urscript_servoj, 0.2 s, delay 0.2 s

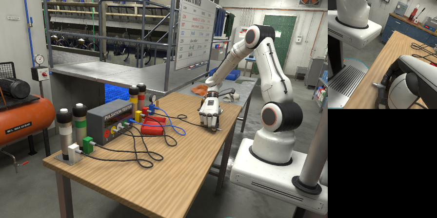R joints 45 31 108 -136 -93 68, 343 -232 -4, -24 -1 -97, -2 100 -1, 0, tips 25 51 153, 26 80 155, 9 62 104, -14 57 93, -30 56 84. Torso joints 503. Base. Camera 132 935 531, 40 -85 -35, -89 -45 8
servoj([0.7784, 0.5336, 1.8842, -2.3666, -1.6179, 1.1784])
rq_move(255)
set_thumb([0.025, 0.051, 0.153])
set_index([0.026, 0.080, 0.155])
set_middle([0.009, 0.062, 0.104])
set_ring([-0.014, 0.057, 0.093])
set_little([-0.030, 0.056, 0.084])
set_torso([0.503])
set_base([0.000, 0.000, 0.0000])

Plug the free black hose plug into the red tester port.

servoj([0.7782, 0.5077, 1.8853, -2.3554, -1.6497, 1.1992])
rq_move(254)
set_thumb([0.028, 0.071, 0.144])
set_index([0.030, 0.061, 0.145])
set_middle([0.009, 0.061, 0.096])
set_ring([-0.014, 0.057, 0.086])
set_little([-0.029, 0.057, 0.078])
set_base([0.000, 0.000, 0.0002])
